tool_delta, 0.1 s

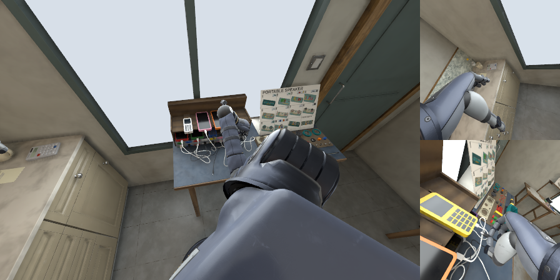R 175 620 580, 3 100 9, 98 -4 17, 0, tips 18 37 105, 19 54 108, 6 45 63, -10 43 56, -22 42 51. L -479 237 214, 0 100 0, 79 0 -61, 96, tips 15 12 123, 21 -106 124, 4 -106 125, -13 -107 122, -28 -104 102. Base. Head -53 50. Camera 756, 0 76 65, 100 0 0

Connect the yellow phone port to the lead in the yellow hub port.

R503500500500500500501t502515491i503485490m500500500r500499500l501499501 L500500500 B500500500
